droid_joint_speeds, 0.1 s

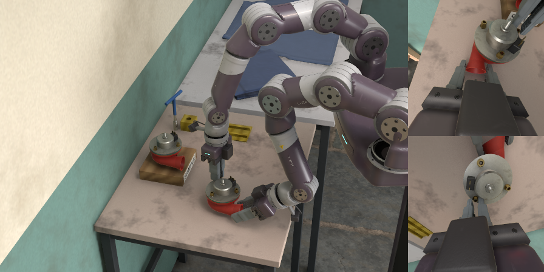R joints -12 53 29 78 2 20 -136, 468 -101 80, -1 1 -100, 55 84 0, 13. L joints -34 79 25 101 10 -77 5, 407 2 26, 74 -29 -61, -37 -93 0, 46. Torso joints 841. Base. Camera 506 1338 1269, 0 -81 -59, -100 2 -3

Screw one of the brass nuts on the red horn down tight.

[-0.01, 0.03, -0.02, -0.03, 0.00, 0.04, -0.04, 0.86, 0.00, 0.00, 0.00, 0.00, 0.00, 0.00, 0.00, 0.60, 0.000, 0.000, 0.000, 0.00]
